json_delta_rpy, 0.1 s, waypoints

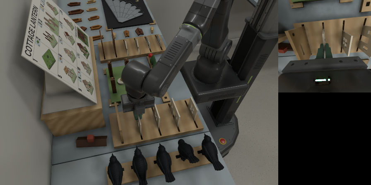R 497 288 81, 0 -1 -100, -100 -2 0, 4. Base. Camera 569 724 763, -11 -62 -77, -98 20 -2

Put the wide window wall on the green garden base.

{"arm": {"position": {"x": 0.5, "y": -0.3, "z": 31.0}, "rotation": {"roll": 0.7, "pitch": 0.5, "yaw": -0.3}, "grip": 0.00}, "base": {"forward": 0.2, "left": 0.1, "turn_left": 0.0}}
